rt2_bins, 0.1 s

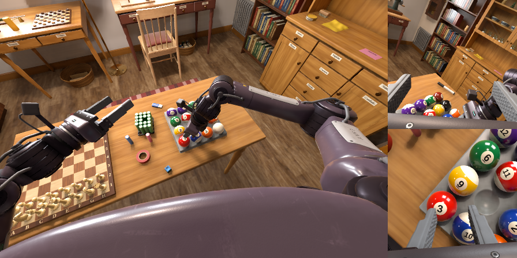R 464 -40 104, 19 32 -93, 86 -52 0, 42. L 437 158 355, 74 -67 -7, -60 -70 39, 110. Camera 122 -10 670, 52 -9 -85, -16 -99 0

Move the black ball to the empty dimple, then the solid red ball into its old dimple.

0 124 130 127 128 128 128 88 128 128 128 128 128 128 0
